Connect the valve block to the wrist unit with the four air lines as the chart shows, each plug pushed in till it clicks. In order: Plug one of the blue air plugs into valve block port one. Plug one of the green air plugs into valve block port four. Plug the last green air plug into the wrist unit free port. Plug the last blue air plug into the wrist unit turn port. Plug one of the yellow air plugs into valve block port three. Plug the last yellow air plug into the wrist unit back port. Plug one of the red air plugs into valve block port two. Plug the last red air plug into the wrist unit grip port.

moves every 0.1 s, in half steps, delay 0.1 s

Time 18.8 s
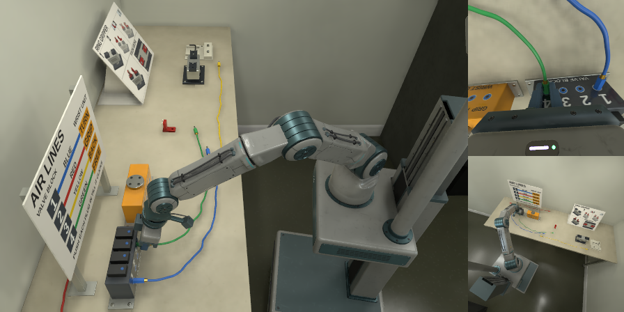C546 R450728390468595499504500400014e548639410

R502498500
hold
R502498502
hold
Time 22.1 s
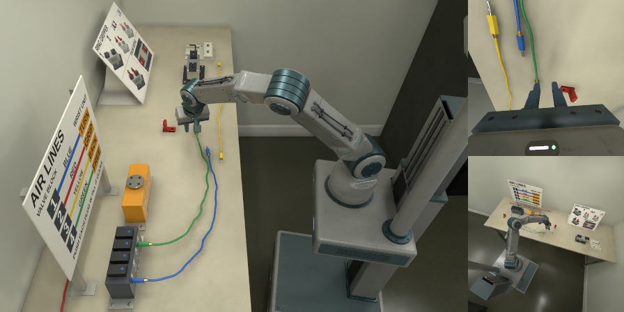C546 R476724514491594533404500473024e542632443

R511520564502516500500
R507516538
R504508514
R502502504500500500500
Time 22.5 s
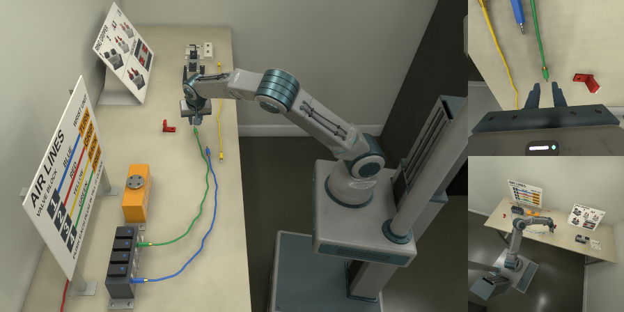C546 R478727524494594534402500480024e539635448

R500500500
hold
hold
R498522502500496500500
R498544504500490502500
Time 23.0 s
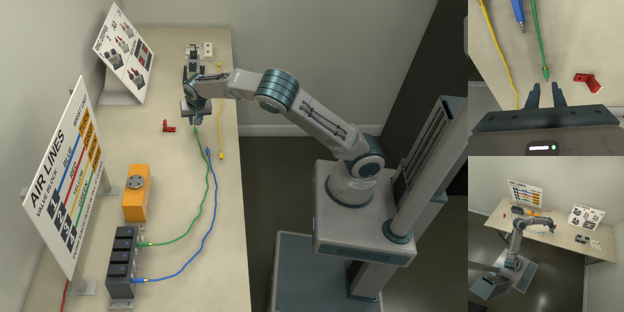C546 R478727524493594534402500480024e539635448

R500552504500490500500
R500544502500492500500
R500534498
R500524500
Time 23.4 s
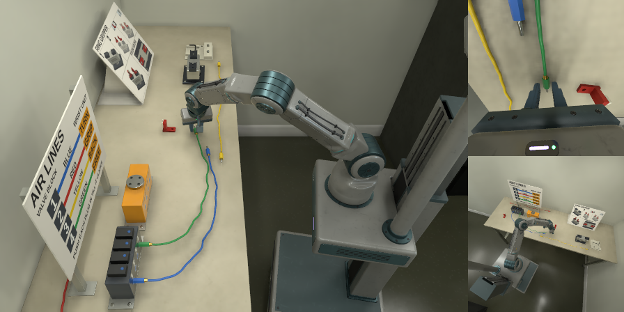C546 R477737524491594533403500474024e536638450

hold
hold
R500502500500500500477
hold
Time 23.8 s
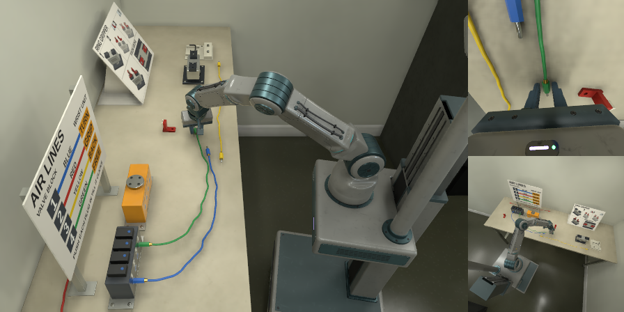C546 R477739524491594533403500474024e536639451

hold
hold
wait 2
R496474486500494500500
R490446466500486500500
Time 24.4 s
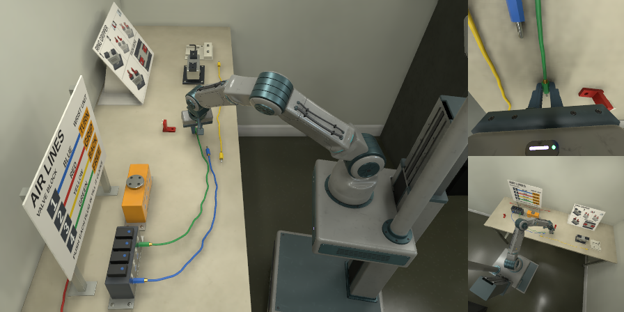C546 R478739524491594533404500474014e536639451

R485430432500472502500
R479438400500460500500
R474456380500450500500
R472472370500446500500
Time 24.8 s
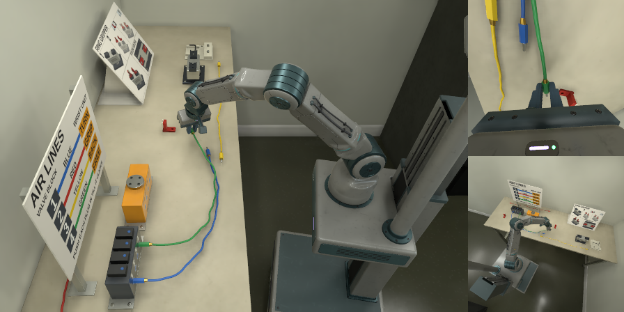C546 R473725505482594530415500448014e546627443

R474484368500444500500e540470465
R476490364500442500500
R480492362500440500500
R484492364500440500500
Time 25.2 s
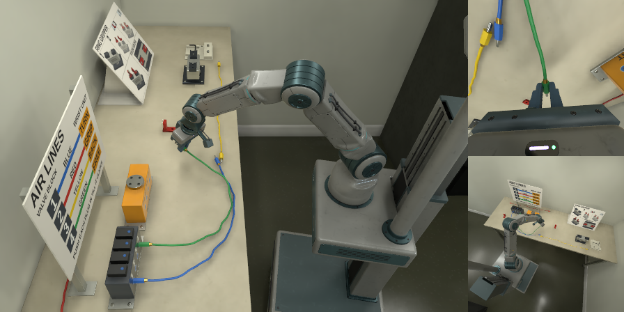C546 R468723480472594521439500421014e552623438

R488494366498442500500
R490496364498444500500
R488500364500446500500
R484506370500450500500
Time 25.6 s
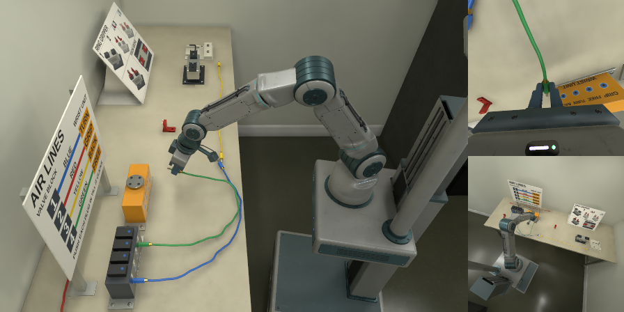C546 R466722452466594508477500403014e558619436

R475520394500462500500
R469528426498472500500
R471528462498484500500
R478520488
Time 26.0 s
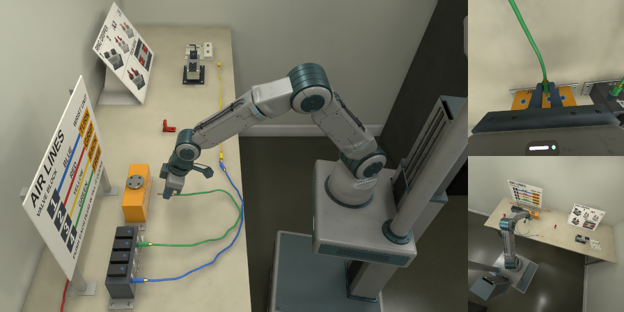C546 R460726432465594499503500400014e555622432

hold
hold
hold
R500500500
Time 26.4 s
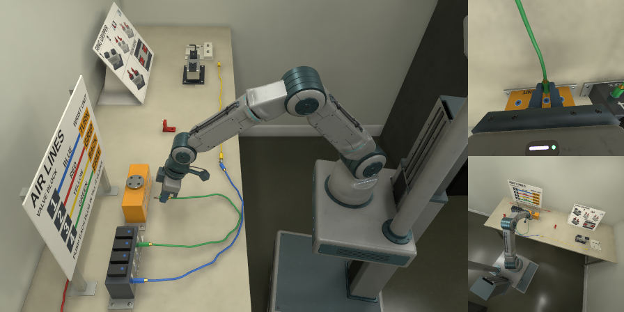C546 R458728432465594499504500400014e552624433

hold
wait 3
R488500504500500498500
R476500506500500496500
R474502504
